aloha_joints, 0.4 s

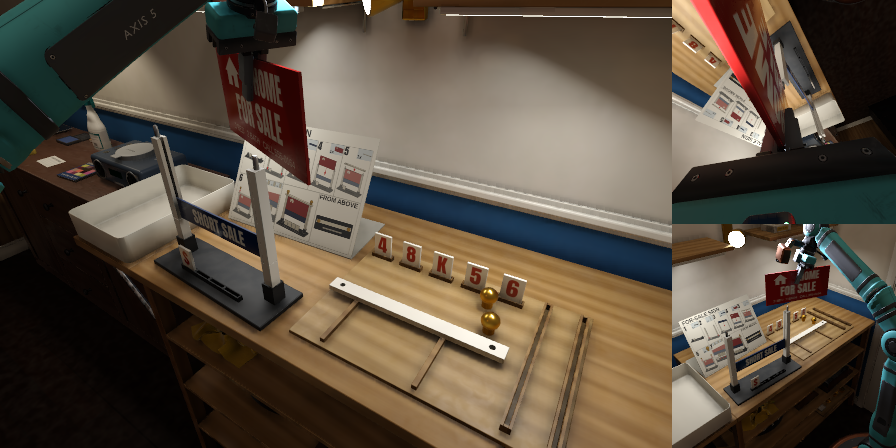R joints 2 -1 64 21 109 -67, 593 58 460, 11 33 -94, -96 30 -1, 5. Base. Camera 202 -448 600, 64 57 -52, 65 -76 -4
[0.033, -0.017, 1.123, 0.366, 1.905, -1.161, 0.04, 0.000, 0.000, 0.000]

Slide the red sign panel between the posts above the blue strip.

[-0.190, 0.039, 1.053, 0.367, 1.911, -1.129, 0.00, 0.000, 0.000, 0.000]
